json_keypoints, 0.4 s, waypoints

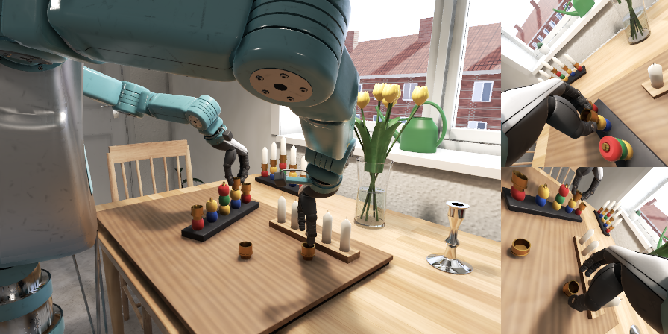R 511 -276 84, 0 0 -100, 64 77 0, 52, tips 15 13 124, 24 80 125, 7 81 125. L 541 31 129, 0 0 -100, -97 -23 0, 22, tips 15 -26 125, 23 -64 125, 6 -64 124. Base. Camera 19 -706 374, 60 77 -23, 79 -62 0
{"right": {"points": [510.6, -276.1, 203.8, 487.3, -303.6, 83.8, 533.8, -248.4, 83.8], "thumb": [15.3, 13.1, 123.9], "index": [24.1, 79.9, 125.1], "middle": [6.6, 80.6, 125.4]}, "left": {"points": [540.4, 30.5, 248.7, 520.0, 25.8, 128.6, 561.3, 35.6, 128.7], "thumb": [14.8, -26.4, 124.6], "index": [23.4, -64.0, 125.4], "middle": [5.8, -63.6, 124.2]}, "base": [0.0, 0.0, 0.000]}

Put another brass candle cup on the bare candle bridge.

{"right": {"points": [511.2, -276.0, 203.6, 487.9, -303.5, 83.6, 534.3, -248.5, 83.6], "thumb": [15.4, 13.0, 123.9], "index": [24.1, 79.3, 125.2], "middle": [6.6, 80.5, 125.4]}, "left": {"points": [540.8, 31.4, 245.4, 529.2, 39.4, 125.5, 550.9, 23.5, 125.3], "thumb": [15.0, -37.4, 121.4], "index": [23.5, -61.2, 124.1], "middle": [6.9, -61.4, 124.1]}}
